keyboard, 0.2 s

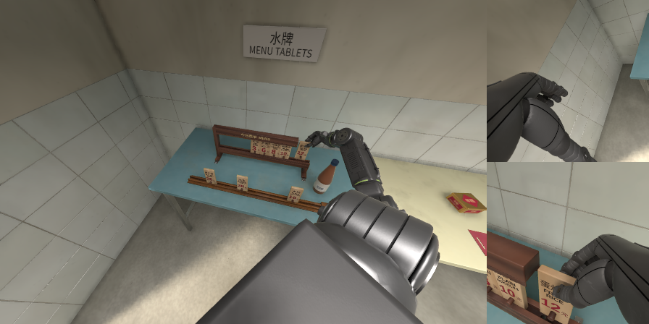R 308 518 601, -53 83 15, 19 -6 98, 6, tips 14 29 105, 18 48 106, 4 47 106, -10 46 102, -23 42 91. L -434 127 64, 0 100 0, 62 0 -78, 81, tips 13 10 103, 18 -89 104, 3 -90 105, -11 -90 102, -24 -88 86. Base. Head -39 47. Camera 718, 0 73 68, 100 0 0

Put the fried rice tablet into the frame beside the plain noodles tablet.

R> f1 x6
